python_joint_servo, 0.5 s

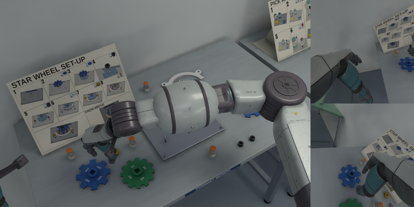R joints 139 50 -98 105 74 -62 45, 815 -167 101, -1 -1 -100, 96 27 -1, 31, tips 21 23 153, 22 93 155, 8 54 93. L joints 142 43 -76 102 75 -93 57, 778 144 314, 0 1 -100, -100 -1 0, 119, tips 22 14 152, 30 -130 154, 6 -130 154. Torso joints 289. Camera 267 107 946, 49 -49 -72, -75 -66 -6
right.servo_j([2.431, 0.873, -1.716, 1.832, 1.289, -1.087, 0.782])
right.gripper.move(0.031)
right.move_thumb(0.021, 0.023, 0.153)
right.move_index(0.022, 0.093, 0.155)
right.move_middle(0.008, 0.054, 0.093)
left.servo_j([2.485, 0.750, -1.323, 1.778, 1.311, -1.631, 0.990])
left.gripper.move(0.119)
left.move_thumb(0.022, 0.014, 0.152)
left.move_index(0.030, -0.130, 0.154)
left.move_middle(0.006, -0.130, 0.154)
torso.move(0.289)

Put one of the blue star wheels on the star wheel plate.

right.servo_j([2.393, 0.792, -1.730, 1.783, 1.223, -1.067, 0.849])
right.gripper.move(0.032)
right.move_thumb(0.022, 0.023, 0.154)
right.move_index(0.021, 0.094, 0.155)
right.move_middle(0.008, 0.055, 0.093)
left.servo_j([2.488, 0.749, -1.321, 1.777, 1.313, -1.633, 0.990])
torso.move(0.288)
